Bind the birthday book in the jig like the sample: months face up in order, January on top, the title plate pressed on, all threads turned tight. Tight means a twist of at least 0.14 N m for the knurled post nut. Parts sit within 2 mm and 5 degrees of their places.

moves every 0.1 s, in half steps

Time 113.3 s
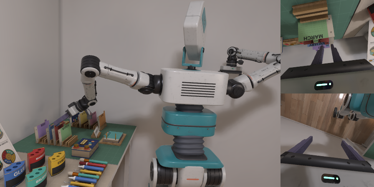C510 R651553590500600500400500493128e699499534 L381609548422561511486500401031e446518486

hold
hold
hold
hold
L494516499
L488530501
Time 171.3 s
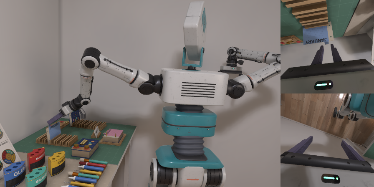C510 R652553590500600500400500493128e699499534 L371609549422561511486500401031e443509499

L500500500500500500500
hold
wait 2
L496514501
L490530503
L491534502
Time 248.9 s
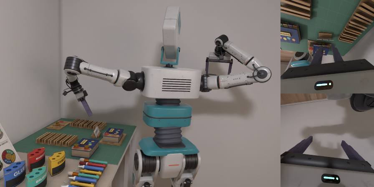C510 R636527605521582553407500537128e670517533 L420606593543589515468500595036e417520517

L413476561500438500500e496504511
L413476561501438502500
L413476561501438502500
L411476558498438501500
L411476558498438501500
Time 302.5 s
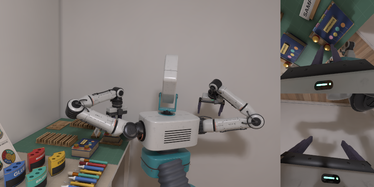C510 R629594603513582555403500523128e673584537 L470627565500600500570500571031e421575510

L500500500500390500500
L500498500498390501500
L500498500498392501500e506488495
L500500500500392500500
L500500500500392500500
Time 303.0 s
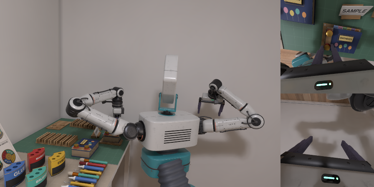C510 R629594603512583555403500523128e673584537 L470627565501600500474500596031e422572508

L500500500498392501500e507486492
L500500500498392501500
L500500500500392500500
L500500500501392502500e508486491
L500500500498392501500
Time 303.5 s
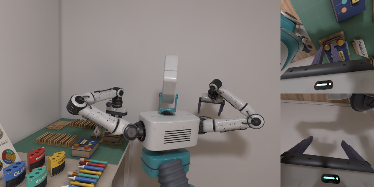C510 R629594603513582555403500523128e673584537 L470627565500600500404500527031e425568505

L500500500500390500500
L500498500500390500500e513484487
L502498499500392500500
L500500500500392500500
L500500500498392501500e516478488
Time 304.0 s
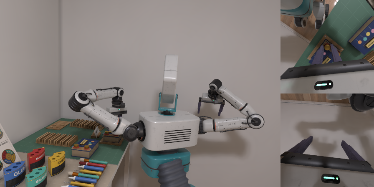C510 R629594603513583555403500523128e673584537 L470627565501600500422500438031e429563502

L500500500498392501500
L500500500500392500500
L500500500501392502488
L500500500500392500500e532468486
L500498500500400500500
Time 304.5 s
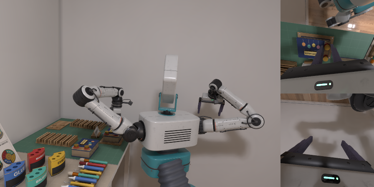C510 R629594603513582555403500523128e673584537 L470627565500600500524500403031e436554498

L500500500500438500500
L500500500500478500500
hold
hold
hold
hold
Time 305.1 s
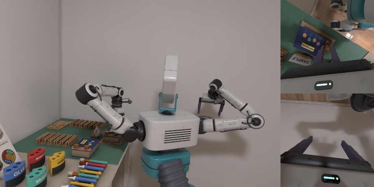C510 R629594603513582555403500523128e673584537 L470627565501600500550499414024e439552496

L500500500500544500500
L500500500500588500500
L500500500500600500500e463536518
L500500500500600500500
L501500502502602499500
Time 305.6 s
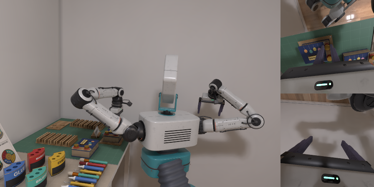C510 R629594603512582555403500523128e673584537 L470627565500600500472500404024e432558500

L501500502500602497500
L500500500499602498500
L500500500500602500500
L500500500502602499500e481526512
L500500500502600499500
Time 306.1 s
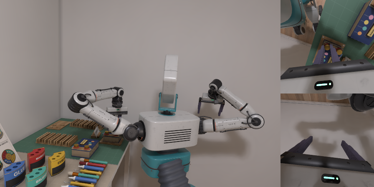C510 R629594603512582555403500523128e673584537 L470627565500600500408500461024e427565503

L500500500500600500500
L500500500500602500500
L500500500499602498500e487520513
L500500500500602500500
L500500500500602500500
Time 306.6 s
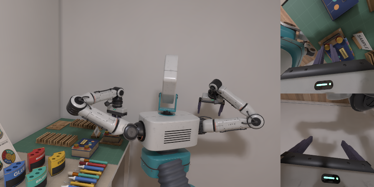C510 R629594603512583555403500523128e673584537 L470627565500600500421500562024e424569506

L500500500500602497500
L500500500500602497500
L500500500500600500500e491514512
L500500500500600500500
L500500500500602500500
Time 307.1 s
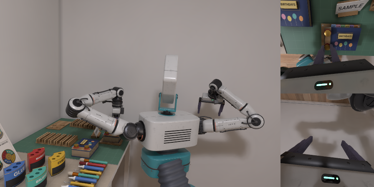C510 R629594603513582555403500523128e673584537 L470627565500600499506500600024e422573509

L500500500502602499500
L500500500502602499500e493516510
L501500502500602500500
L501500502500602500500
L501500502502602499500
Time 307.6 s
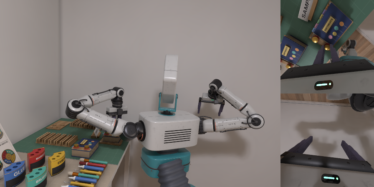C510 R629594603513582555403500523128e673584537 L470627565500600500586500550024e420576511

L500500500500602497510
L500500500499602498507e495512509
L500500500500594500500
L500500500502558499500
hold
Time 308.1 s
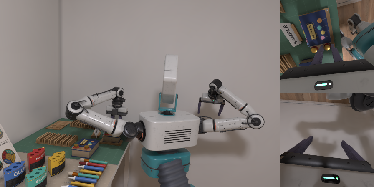C510 R629594603512582555403500523128e673584537 L470627565500600500598500478030e419578512

hold
hold
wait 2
L500500500500458500500
L500500500498414501500e502494499
L500500500498400501500
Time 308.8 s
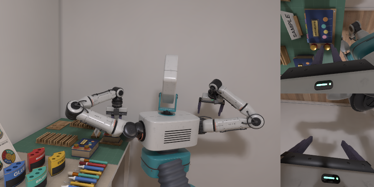C510 R629594603513582555403500523128e673584537 L470627565500600500599500511031e420577512

L500500500500400500500
L500500500501398502500
L500500500500398500500e504494495
L500500500500398500500
L498500501498398501500
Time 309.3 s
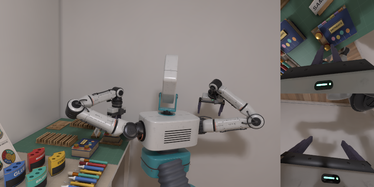C510 R629594603513583555403500523128e673584537 L470627565501600500547500588031e421575510

L500500500498400501500
L501500502500400500500e505490494
L500500500500398500500
L500500500498398501500
L500500500498400501500e508488494
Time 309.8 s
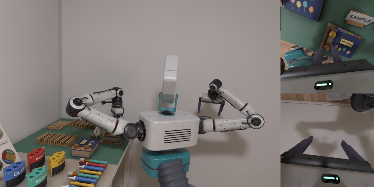C510 R629594603513582555403500523128e673584537 L470627565501600499454501589031e423571507

L500500500501400502500
L500500500501398502500
L500498500498398501500e506486495
L500500500500398500500
L500502500500400500500
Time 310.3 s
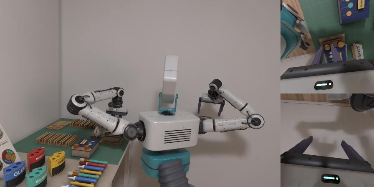C510 R629594603513583555403500523128e673584537 L470627565500600500401500512031e425568505

L502500499500400500500
L500498500500398500500
L500500500500398500500e513484490
L500500500500400500500
L500500500500400500500
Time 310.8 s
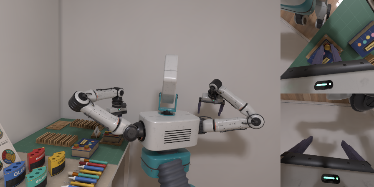C510 R629594603513582555403500523128e673584537 L470627565500600500434500425031e429563502

L500500500500398500500
L500500500498398501500e520476490
L500500500498400501488
L500500500500400500500
L500498500500406500500
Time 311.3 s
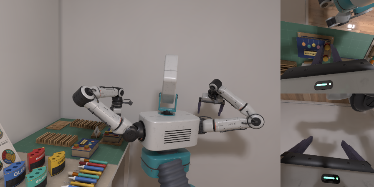C510 R629594603513583555403500523128e673584537 L470627565500600499515499401031e436555498

L500500500500442500500
L500500500501480502500
hold
hold
hold
hold
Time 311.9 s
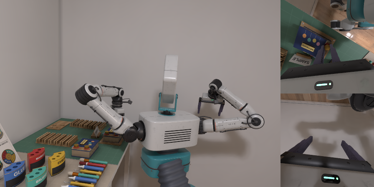C510 R629594603513583555403500523128e673584537 L470627565500600500549500413024e439552497

L500500500500544500500
L500500500500586500500
L500500500500600497500e462536516
L500500500500602497500
L500500500500602500500
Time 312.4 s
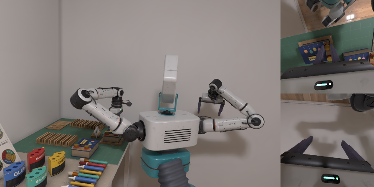C510 R629594603512582555403500523128e673584537 L470627565501600500470500405024e432559500

L500500500500602500500
L500500500500602500500e478528514
L500500500499600498500
L500500500499600498500
L500500500502602499500
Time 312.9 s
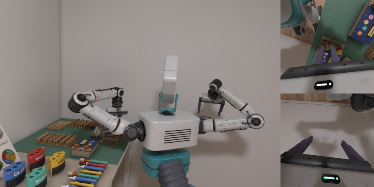C510 R629594603512582555403500523128e673584537 L470627565500600499408500461024e427565504

L500500500502602499500
L500500500500602500500e487520513
L500500500499602498500
L500500500499602498500
L500500500502600499500
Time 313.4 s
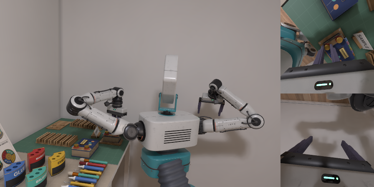C510 R629594603512582555403500523128e673584537 L470627565500600499422500563024e424570507

L500500500502600499500
L500500500500602500500e491514512
L500500500500602500500
L501500502500602500500
L501500502500602500500
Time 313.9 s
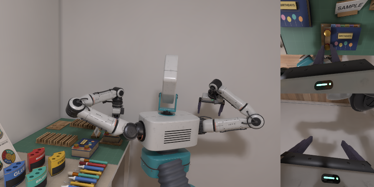C510 R629594603513582555403500523128e673584537 L470627565500600500508500600024e422573509

L500500500500602497500e495514509
L500500500500602497500
L500500500500602500500
L498500501500602500500e495510509
L498500501502602499500
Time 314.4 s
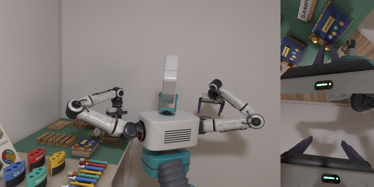C510 R629594603512582555403500523128e673584537 L470627565500600499582500557024e420576511

L500500500502600499510
L501500502502602499507e495514509
L501500502500596500500
L500500500500558500500
L500500500
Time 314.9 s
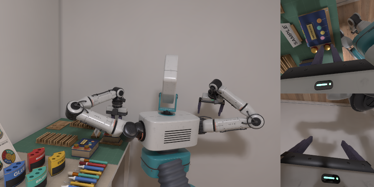C510 R629594603512582555403500523128e673584537 L470627565500600500597500477031e419578513

hold
hold
L500500500500500500500
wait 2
L500500500500458500500
L500500500500414500500
